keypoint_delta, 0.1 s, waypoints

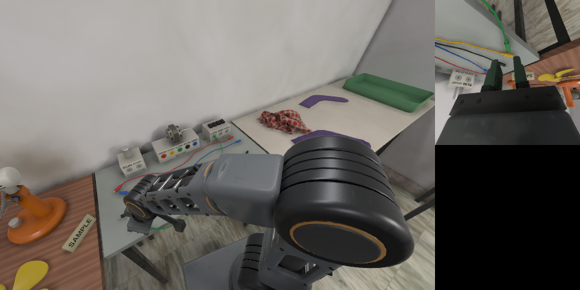R -220 509 214, -35 93 10, -11 7 -99, 24. Base. Camera 589, 0 68 73, 100 0 0

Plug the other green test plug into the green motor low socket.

R477524512536514486536510486 B500500500
